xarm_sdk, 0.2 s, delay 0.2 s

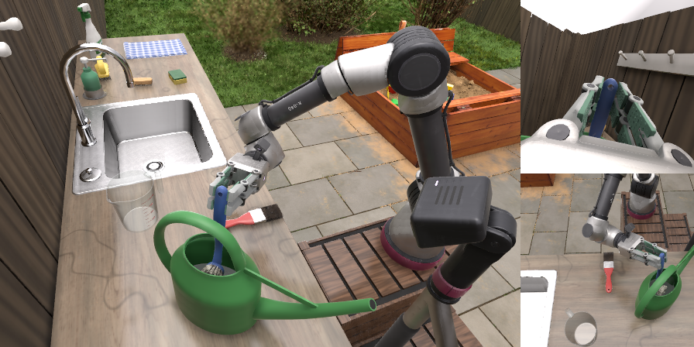R 295 501 324, -72 64 28, 67 74 2, 24. Camera -98 604 760, 67 -30 -68, -35 -93 6
arm.set_servo_cartesian([295.1, 501.1, 324.1, 4.1, -73.6, -46.0])
arm.set_gripper_position(178)

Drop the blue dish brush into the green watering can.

arm.set_servo_cartesian([280.7, 500.0, 276.1, 12.8, -76.4, -50.7])
arm.set_gripper_position(3)
